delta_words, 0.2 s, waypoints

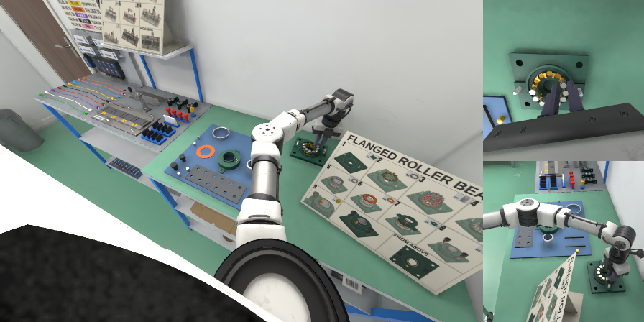R 369 535 556, 0 100 0, 98 0 -20, 17. Base. Head 26 50. Camera 1438, 0 77 64, 100 0 0

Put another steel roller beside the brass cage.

R left 19 up 24 near 4 B500500500 E499500
